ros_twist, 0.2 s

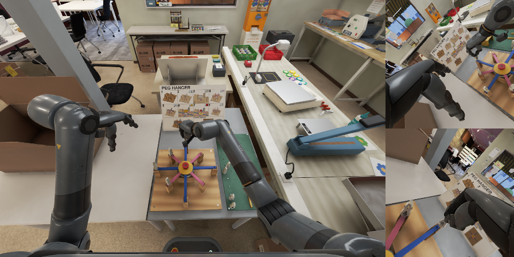R 595 41 167, 15 12 -98, 83 53 19, 0, tips 17 40 122, 24 50 123, 6 59 125, -14 43 57. L 459 254 342, -1 1 -100, -94 34 1, 96, tips 17 13 122, 29 -106 123, 6 -107 125, -18 -107 121. Base. Head 0 49. Camera 128 0 756, 66 0 -75, 0 -100 0

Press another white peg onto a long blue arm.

right_twist: {linear: {x: -0.009, y: 0.001, z: -0.016}, angular: {x: 0.04, y: 0.00, z: -0.09}}
right_gripper: {position: 0.000}
right_thumb: {thumb_x: 0.000, thumb_y: 0.000, thumb_z: 0.000}
right_index: {index_x: 0.000, index_y: 0.000, index_z: 0.000}
right_middle: {middle_x: 0.000, middle_y: 0.000, middle_z: 0.000}
right_ring: {ring_x: 0.000, ring_y: 0.000, ring_z: 0.000}
left_twist: {linear: {x: 0.000, y: 0.000, z: 0.000}, angular: {x: 0.00, y: 0.00, z: 0.00}}
left_gripper: {position: 0.096}
left_thumb: {thumb_x: 0.000, thumb_y: 0.000, thumb_z: 0.000}
left_index: {index_x: 0.000, index_y: 0.000, index_z: 0.000}
left_middle: {middle_x: 0.000, middle_y: 0.000, middle_z: 0.000}
left_ring: {ring_x: 0.000, ring_y: 0.000, ring_z: 0.000}
cmd_vel: {linear: {x: 0.000, y: 0.000}, angular: {z: 0.00}}
head: {pan: 0.00, tilt: 0.00}
